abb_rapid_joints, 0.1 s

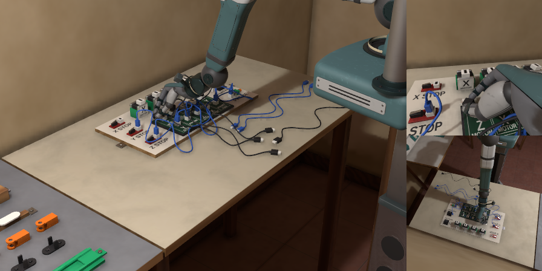R joints -18 75 88 -34 52, 673 242 43, 23 58 -78, 94 -35 2, 5, tips 17 33 124, 15 61 126, 7 45 64. Torso joints 836. Base. Camera -654 1175 867, 67 -56 -49, -64 -76 -1
MoveAbsJ [-18.4,74.8,87.7,-34.5,52.0], vmax, fine, tool0;
g_MoveTo 4.6;
Set_thumb [16.8,33.0,124.4];
Set_index [15.4,60.7,125.8];
Set_middle [6.7,44.7,63.6];
Set_torso [836.3];
Set_base [0.0,0.0,0.0];

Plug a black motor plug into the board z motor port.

MoveAbsJ [-18.5,76.1,86.5,-34.5,52.1], vmax, fine, tool0;
g_MoveTo 0.0;
Set_thumb [16.7,40.0,122.4];
Set_index [15.9,54.4,123.7];
Set_middle [6.6,44.7,64.8];
